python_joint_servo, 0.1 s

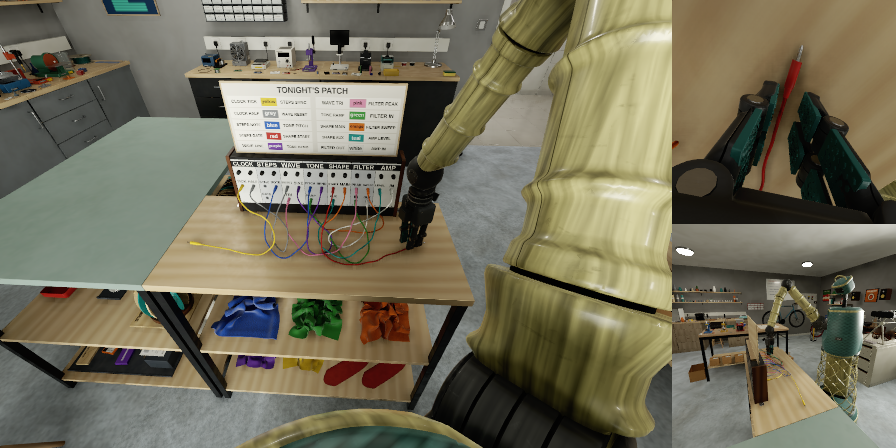R joints 159 34 -32 122 -39 -25 97, 472 -599 41, -1 -4 -100, -97 24 0, 22. Torso joints 625. Base. Head -37 40. Camera 117 -51 623, 61 -46 -65, -60 -80 0
arm.servo_j([2.768, 0.585, -0.565, 2.131, -0.688, -0.436, 1.690])
arm.gripper.move(0.022)
torso.move(0.625)
base.move(0.000, 0.000, 0.000)
head.move(-0.645, 0.705)

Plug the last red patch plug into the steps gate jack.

arm.servo_j([2.729, 0.592, -0.561, 2.127, -0.690, -0.401, 1.693])
arm.gripper.move(0.021)
